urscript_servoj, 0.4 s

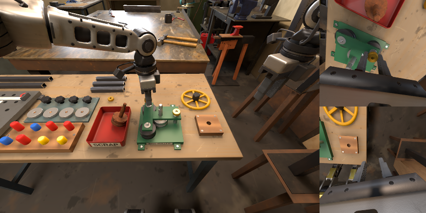R joints 127 63 -121 104 -74 88 -160, 419 -324 982, 0 0 -100, 29 -96 0, 36. L joints 107 14 -116 81 111 -72 161, 485 45 901, -1 0 -100, 98 19 -1, 28. Torso joints 359. Base. Head 0 46. Camera 121 0 1234, 70 0 -72, 0 -100 0
servoj([2.2097, 1.1034, -2.1160, 1.8235, -1.2970, 1.5406, -2.7994]) # right
rq_move(171) # right
servoj([1.8725, 0.2402, -2.0273, 1.4156, 1.9439, -1.2574, 2.8066]) # left
rq_move(190) # left
set_torso([0.359])
set_base([0.000, 0.000, 0.0000])
set_head([-0.0004, 0.7980])

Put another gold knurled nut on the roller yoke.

servoj([1.8423, 0.2373, -2.0262, 1.4151, 1.9098, -1.2401, 2.7349]) # left
rq_move(218) # left
set_base([0.000, 0.000, -0.0004])
set_head([0.0010, 0.7951])
